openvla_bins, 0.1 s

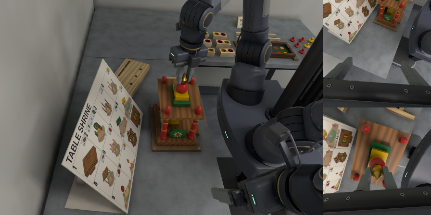R 74 -98 835, -9 69 72, 90 -24 35, 25. L 160 151 492, -28 22 93, 92 -21 33, 110. Base. Camera 1587, 10 -69 -72

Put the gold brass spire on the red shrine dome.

128 128 128 124 156 159 0 128 128 128 128 128 128 255 128 128 128
